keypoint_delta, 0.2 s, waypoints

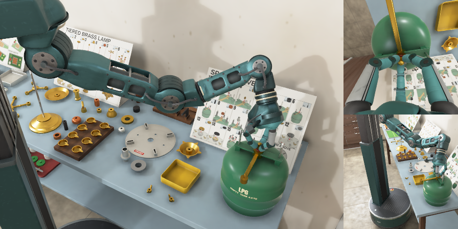R 272 691 755, 1 100 1, -33 0 94, 9, tips 0 -11 152, 11 6 152, -12 7 152. Base. Camera 928, 0 61 80, 100 0 0

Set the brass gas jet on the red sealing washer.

R500500500491500507509500493t500508496i491494495m511493495 B500500500
